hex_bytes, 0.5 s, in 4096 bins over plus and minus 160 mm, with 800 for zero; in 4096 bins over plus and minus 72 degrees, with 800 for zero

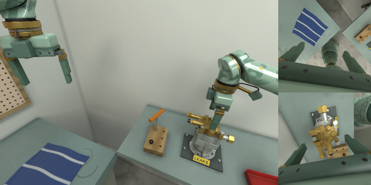R 289 352 381, 0 100 0, -41 0 -91, 110. L -269 173 340, 0 100 0, 99 0 11, 110. Base. Camera 1412, 0 54 84, 100 0 0

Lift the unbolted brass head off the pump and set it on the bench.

8097F39FC800800800000800800800800800800000800800800
